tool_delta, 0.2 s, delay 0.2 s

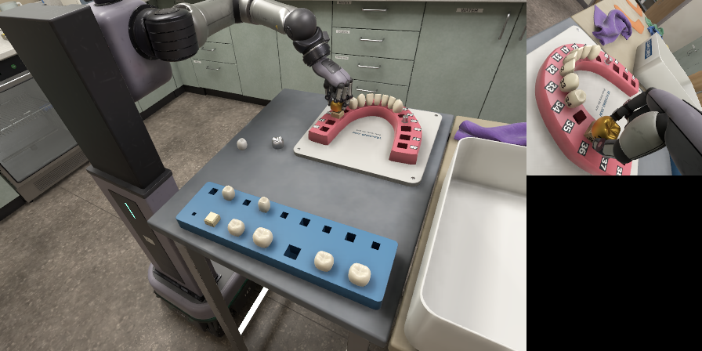R 133 404 679, 0 100 0, 71 0 -71, 15, tips 13 19 104, 13 56 106, 6 38 52, -9 36 47. Base. Camera 477, -9 67 74, 99 13 0

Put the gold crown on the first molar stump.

R500501506499498500485t501513497i502488497m500499501r500500500 B500500500
